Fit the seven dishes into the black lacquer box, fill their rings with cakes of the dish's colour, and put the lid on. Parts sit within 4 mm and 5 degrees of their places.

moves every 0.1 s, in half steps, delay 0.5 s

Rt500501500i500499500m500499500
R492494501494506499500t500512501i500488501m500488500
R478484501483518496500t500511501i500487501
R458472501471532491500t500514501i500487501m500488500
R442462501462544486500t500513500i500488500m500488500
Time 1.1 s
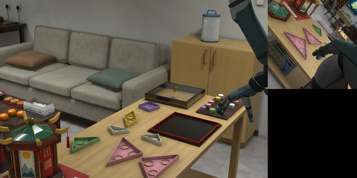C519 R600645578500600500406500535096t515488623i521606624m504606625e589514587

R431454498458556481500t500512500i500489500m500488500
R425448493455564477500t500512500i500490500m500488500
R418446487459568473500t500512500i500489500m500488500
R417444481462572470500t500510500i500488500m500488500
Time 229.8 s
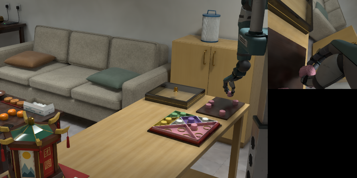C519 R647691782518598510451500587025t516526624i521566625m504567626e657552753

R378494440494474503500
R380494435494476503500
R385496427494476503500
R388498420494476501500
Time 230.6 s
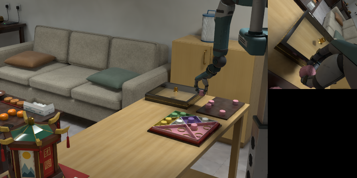C519 R599685764511599508425503566025t516526624i521566625m504567626e625544738

R415500393494478501500
R419500389494476501500
R426502384494476499500
R432502381494476499500
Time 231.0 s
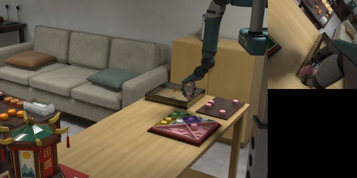C519 R579685746510599506415506552025t516526624i521566625m504567626e611543726

R442504378494478499500
R447506373494478499500
R455508370494478499500
R461510372496478498500
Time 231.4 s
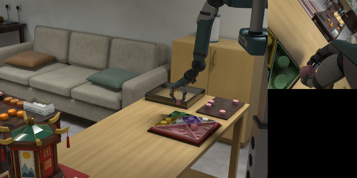C519 R562685725510599503407508537025t516526624i521566625m504567626e601544711

R470516379496480498500
R476520394496482498500
R487524425498488498500
R493524457498494500500
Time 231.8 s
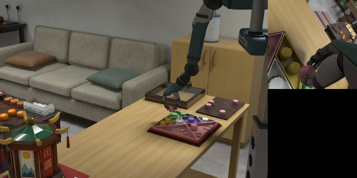C519 R551686700511599501403510521025t516526624i521566625m504567626e594545694

R498516482
hold
R500500498
hold
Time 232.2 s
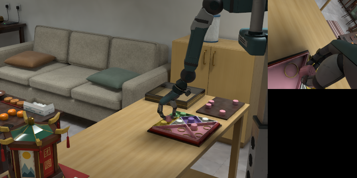C519 R545690677512599500401512507025t516526624i521566625m504566626e591548679

hold
hold
R500514498
R500528496
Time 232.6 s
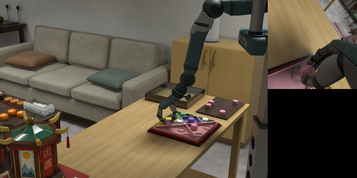C519 R545693674512599500401512505025t516526624i521566625m504566626e591552675

R500536498
R498530500
R498520504
R497508506
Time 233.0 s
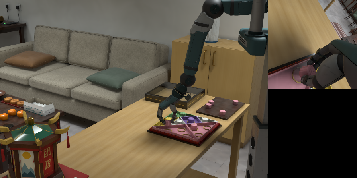C519 R545693674512599500401512505025t516526624i521566625m504566626e591552675

R497502506
R498502502
hold
hold
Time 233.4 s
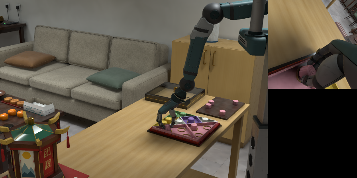C519 R544700673512599499401512505025t516526624i521566625m504566626e591558675

hold
Rt499493500i500507500m500507500
R502498500t499492500
R502496500t499491500
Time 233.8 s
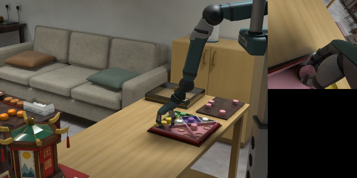C519 R544700674512599500401512506025t516526624i521566625m504566626e591560675

R502490500t500498500
R500478500
R504468498t500502500
R531476490500498500500
R554490484500496500500
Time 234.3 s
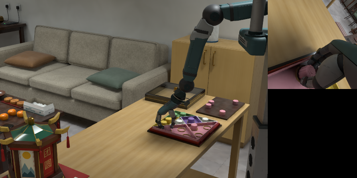C519 R544700674512599500401512506035t515522625i521571625m504571626e591560675

R545504487
R517508494
R502490504
R504464514500502500500
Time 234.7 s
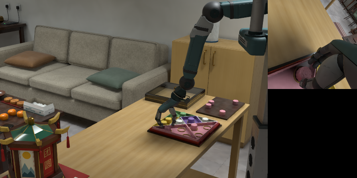C519 R544696674512599500401512506039t515519625i521573625m504573626e591556675

R511448545500510500500
R523446578500518502500
R534456605500526502500
R544468618500530504500
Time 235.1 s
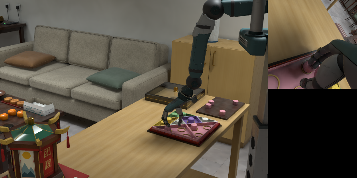C519 R552696672512599500401512504038t515520625i521573625m504573626e590554674

R552480623500532504500
R560486622502532504500
R568492619502532504500
R574496616502532504500
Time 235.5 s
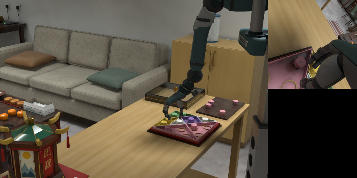C519 R554687680511599500401511510038t515520625i521573625m504573626e591545680

R581500611502532504500
R589500606502534504500
R596502602502534504500
R604506595504534504500
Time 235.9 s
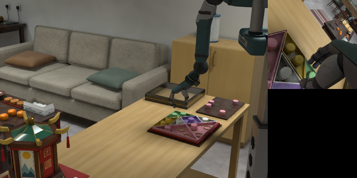C519 R563682704508600497406508532038t515520625i521573625m504573626e596539697

R609510588504534502500
R612514580504534502500
R602522567504532502500
R590532550504526502500
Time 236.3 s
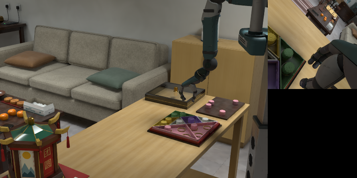C519 R579682726504600497416505553038t515520625i521573625m504573626e604539715

R558538532502516500500
R530538517502508500500
R511524507
R504510502
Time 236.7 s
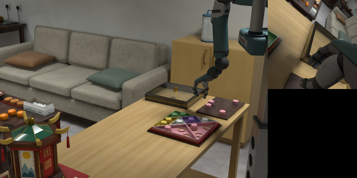C519 R599683744501600498431502572038t515520625i521573625m504573626e617542731

hold
hold
R496518504
R493536509
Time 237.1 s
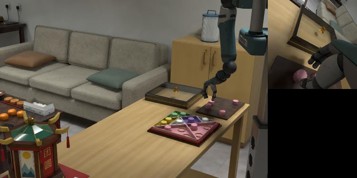C519 R612690751500600500441501581038t515520625i521573625m504573626e625550739

R495546507
R498540502
R500524500
R500508500
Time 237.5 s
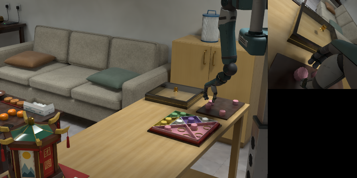C519 R612692751500600500441500581038t515520625i521573625m504573626e626551739

hold
hold
Rt501507500i500497500m500496500
R500500500
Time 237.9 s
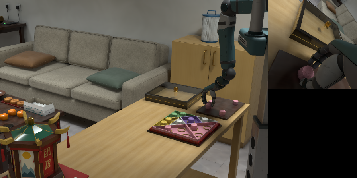C519 R611700753500600500441500581038t515520625i521573625m504573626e626559739

Rt501506500i500497500m500496500
Rt500503500i500497500m500496500
Ri500497500
Ri500496500
hold
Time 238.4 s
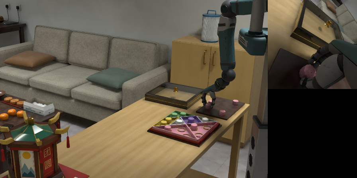C519 R611701753500600500441500581034t516523625i521572625m504572626e626560739

hold
hold
R500482500
R498462498
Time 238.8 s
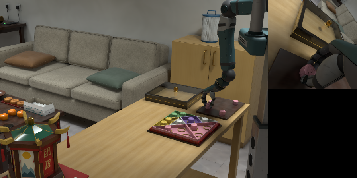C519 R611701753500600500441500581027t516526625i521568626m504568626e626560739

R487448491500498502500
R471448477498494502500
R447454456494488503500
R424462436492484503500
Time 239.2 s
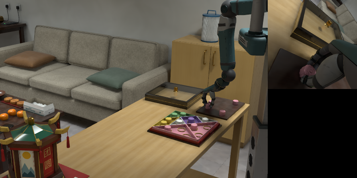C519 R611701753500600500441500581025t516526625i521566626m504567626e626560739

R414472419492480503500
R411482410493478505500
R416488401492478503500
R419492395490478503500
